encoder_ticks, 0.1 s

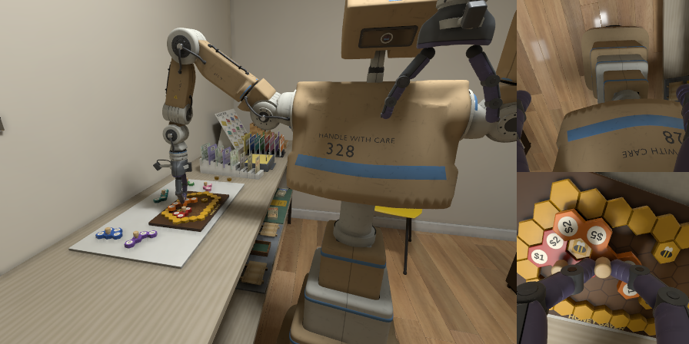R joints -15 135 -77 122 8 11 -102, 79 -590 67, 1 0 -100, -92 -38 0, 9, tips 0 -13 146, 0 12 146. L joints 170 3 -119 95 -55 76 -84, 271 85 411, 0 0 -100, 0 -100 0, 126, tips 0 75 146, 0 -74 147. Torso joints 469. Base. Camera 771 -41 455, -89 -33 -33, -35 94 0
1879,3587,1171,3436,2136,2173,891,9,0,-13,146,0,12,146,3977,2078,692,3124,1423,2908,1092,126,0,75,146,0,-74,147,469,0,0,2048

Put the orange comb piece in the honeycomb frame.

1873,3580,1178,3441,2131,2156,885,0,0,-1,140,0,-8,137,3977,2077,691,3124,1423,2908,1092,126,0,75,146,0,-74,147,469,0,0,2048
